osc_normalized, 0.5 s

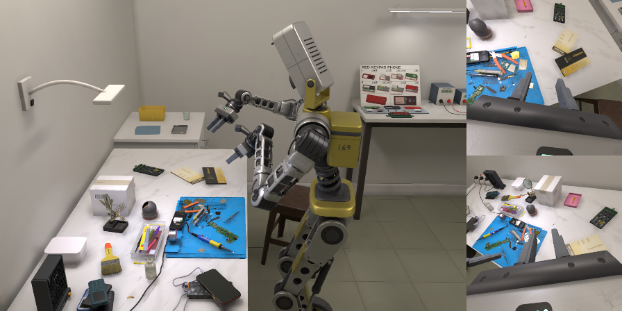R 491 -228 296, 61 55 -57, 67 -74 0, 30. L 376 -122 205, 67 -24 -71, -33 -94 0, 49. Base. Camera 72 1618 991, 16 -90 -40, -99 -17 0

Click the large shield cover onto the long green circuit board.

[-0.002, -0.010, 0.000, 0.000, 0.000, 0.000, 0.45, -0.005, -0.010, -0.001, 0.000, 0.000, 0.000, 0.11, -0.030, 0.000, 0.111]
